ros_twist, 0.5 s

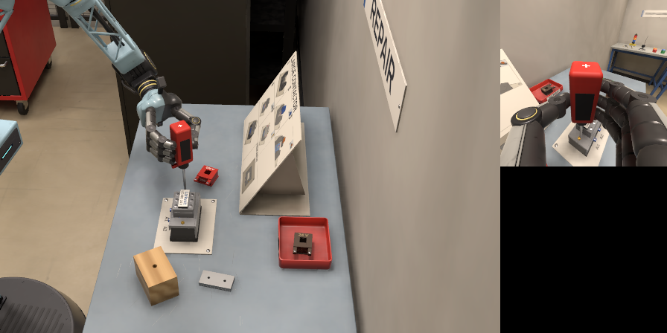R 649 158 228, 60 -75 -27, -78 -63 1, 36, tips 0 -31 175, 30 28 178, 0 28 178, -30 28 179. Base. Camera 998 -977 1186, -11 75 -66, 99 16 1

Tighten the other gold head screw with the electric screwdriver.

twist: {linear: {x: 0.007, y: 0.001, z: -0.004}, angular: {x: 0.00, y: 0.00, z: 0.00}}
gripper: {position: 0.021}
thumb: {thumb_x: 0.000, thumb_y: 0.000, thumb_z: 0.000}
index: {index_x: 0.000, index_y: 0.000, index_z: 0.000}
middle: {middle_x: 0.000, middle_y: 0.000, middle_z: 0.000}
ring: {ring_x: 0.000, ring_y: 0.000, ring_z: 0.000}
cmd_vel: {linear: {x: 0.000, y: 0.000}, angular: {z: 0.000}}
